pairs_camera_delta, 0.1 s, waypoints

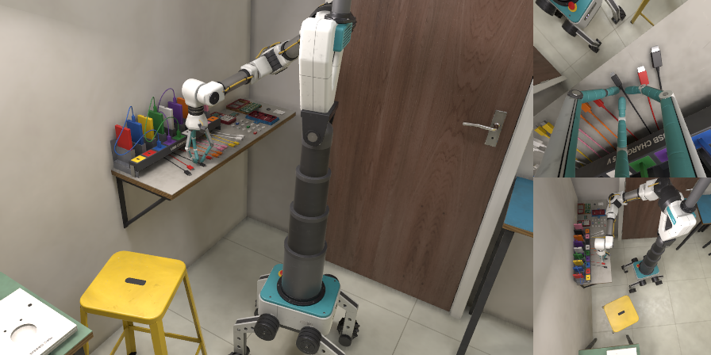R -274 -72 1825, -4 85 52, -99 -9 7, 13, tips 0 -13 200, 11 7 199, -11 6 199. Base. Camera 1737, 4 -85 -52

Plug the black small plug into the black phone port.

position x=+0 y=+9 z=+5 rotation rx=-0.1 ry=+0.2 rz=+0.0 grip=+1 thumb thumb_x=+0 thumb_y=+0 thumb_z=+0 index index_x=-1 index_y=+0 index_z=+0 middle middle_x=+0 middle_y=+0 middle_z=+0 | base forward=+0 left=+0 turn_left=+0.0
